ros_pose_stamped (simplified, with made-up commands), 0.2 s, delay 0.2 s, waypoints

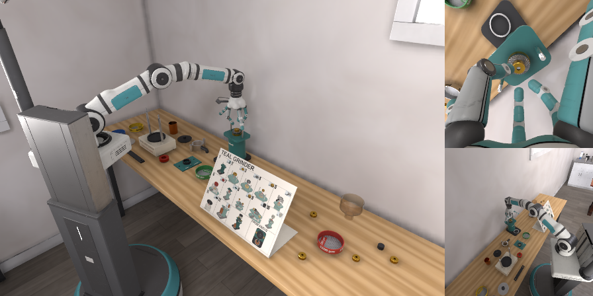R 630 -459 240, 0 0 -100, 80 -60 0, 34, tips 0 -25 147, 113 -37 129, 14 20 146, -15 20 147, -113 -36 129. Base. Camera -813 -1011 983, 79 35 -51, 39 -92 -4
pose: {position: {x: 0.6305, y: -0.4586, z: 0.2396}, orientation: {x: -0.895, y: -0.447, z: -0.003, w: 0.000}}
gripper: {position: 0.0342}
thumb: {thumb_x: 0.0000, thumb_y: -0.0253, thumb_z: 0.1468}
index: {index_x: 0.1131, index_y: -0.0366, index_z: 0.1290}
middle: {middle_x: 0.0145, middle_y: 0.0203, middle_z: 0.1465}
ring: {ring_x: -0.0147, ring_y: 0.0203, ring_z: 0.1466}
little: {little_x: -0.1127, little_y: -0.0365, little_z: 0.1292}
base: {forward: 0.0000, left: 0.0000, turn_left: 0.000}

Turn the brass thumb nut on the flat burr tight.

pose: {position: {x: 0.6302, y: -0.4585, z: 0.2395}, orientation: {x: -0.894, y: -0.448, z: -0.002, w: 0.000}}
thumb: {thumb_x: 0.0000, thumb_y: -0.0254, thumb_z: 0.1468}
index: {index_x: 0.1131, index_y: -0.0366, index_z: 0.1291}
middle: {middle_x: 0.0142, middle_y: 0.0199, middle_z: 0.1467}
ring: {ring_x: -0.0148, ring_y: 0.0206, ring_z: 0.1466}
little: {little_x: -0.1132, little_y: -0.0369, little_z: 0.1288}
base: {forward: 0.0005, left: 0.0001, turn_left: 0.000}
